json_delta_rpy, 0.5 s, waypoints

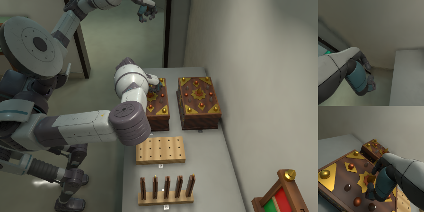R 621 158 156, 1 1 -100, 98 17 1, 20, tips 24 31 134, 26 86 135, 9 55 88. L 622 557 376, -1 0 -100, -77 -64 1, 10, tips 24 -37 133, 26 -79 135, 9 -54 93. Base. Camera 587 -807 1130, 6 66 -74, 100 -6 2

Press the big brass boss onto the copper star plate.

{"right": {"position": {"x": 0.5, "y": -1.6, "z": 28.7}, "rotation": {"roll": 0.0, "pitch": 0.0, "yaw": -0.3}, "thumb": {"thumb_x": 0.1, "thumb_y": 0.1, "thumb_z": 0.0}, "index": {"index_x": 0.0, "index_y": -0.5, "index_z": 0.0}, "middle": {"middle_x": 0.0, "middle_y": -0.7, "middle_z": 4.1}}, "left": {"position": {"x": 0.2, "y": -0.1, "z": -0.2}, "grip": 0.09, "thumb": {"thumb_x": 0.0, "thumb_y": 0.8, "thumb_z": 0.2}, "index": {"index_x": -0.4, "index_y": -0.1, "index_z": 0.0}, "middle": {"middle_x": 0.0, "middle_y": 0.0, "middle_z": 0.3}}, "base": {"forward": 0.0, "left": 0.1, "turn_left": 0.0}}
